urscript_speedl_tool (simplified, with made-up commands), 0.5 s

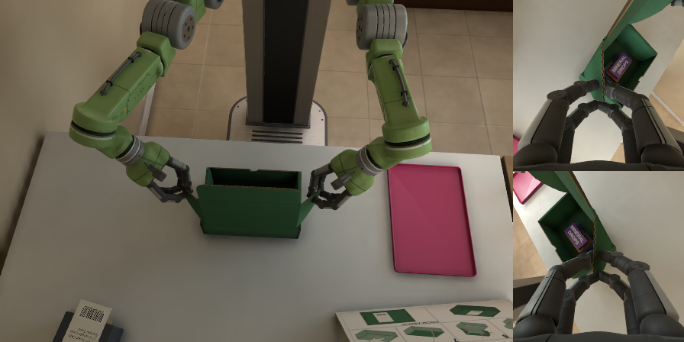R -177 888 377, 52 84 -16, -60 23 -76, 0, tips 18 -6 147, 18 6 145, -18 6 145, -18 -4 145. L 131 887 362, -54 84 -10, -55 -26 79, 0, tips 18 7 147, 18 -6 144, -18 -5 146, -18 5 145. Base. Camera 1932, -1 90 43, 100 1 0

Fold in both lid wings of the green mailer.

right: speedl(in_tool([-0.009, -0.054, 0.020, -0.03, 0.03, 0.72]), a=5)
right: rq_move(255)
right: set_thumb([0.000, 0.000, 0.000])
right: set_index([0.000, 0.000, 0.000])
right: set_middle([0.000, 0.000, 0.000])
right: set_ring([0.000, 0.000, 0.000])
left: speedl(in_tool([-0.007, 0.045, 0.018, 0.01, 0.02, -0.64]), a=5)
left: rq_move(255)
left: set_thumb([0.000, 0.000, 0.000])
left: set_index([0.000, -0.001, 0.003])
left: set_middle([0.000, 0.000, 0.000])
left: set_ring([0.000, 0.000, 0.000])
set_base([0.000, 0.000, 0.000])
